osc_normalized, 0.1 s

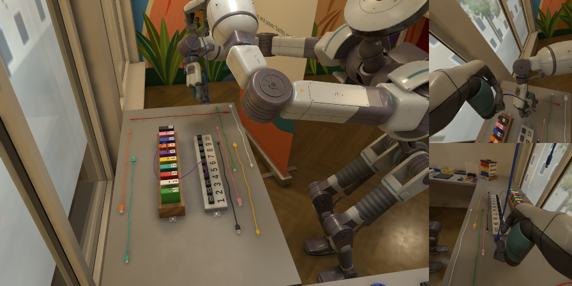R 662 -303 140, -34 18 -92, 38 93 5, 10, tips 24 37 133, 26 80 135, 9 54 93. L 687 -274 436, 0 0 -100, -71 71 0, 0, tips 24 -50 134, 28 -65 136, 9 -56 78. Base. Camera 810 942 880, -12 -78 -61, -99 15 0

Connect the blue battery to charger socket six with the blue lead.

[-0.022, 0.003, 0.001, 0.000, 0.000, 0.000, 0.84, 0.000, 0.000, 0.000, 0.000, 0.000, 0.000, 0.000, 0.000, 0.000, 0.000, 0.000, 0.000, 0.000, 0.000, 0.000, 1.00, 0.000, 0.000, 0.000, 0.000, 0.000, 0.000, 0.000, 0.000, 0.000, 0.000, 0.000, 0.000]
